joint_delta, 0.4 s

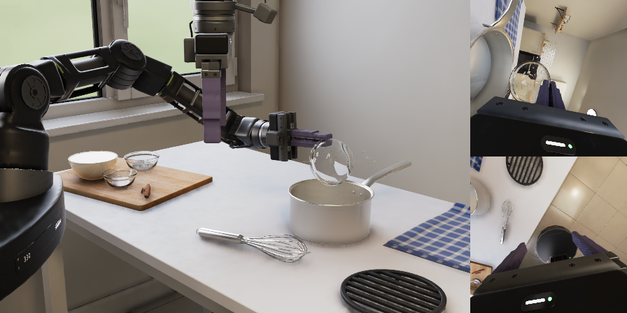R joints -46 26 -16 88 -10 77 35, 462 8 324, 0 0 -100, 0 -100 0, 110. L joints 64 62 36 67 58 65 -42, 673 403 206, 76 -64 8, -5 7 100, 5. Torso joints 544. Camera 540 -910 525, -5 96 -26, 100 5 -1

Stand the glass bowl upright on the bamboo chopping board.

L480453467483432512495495
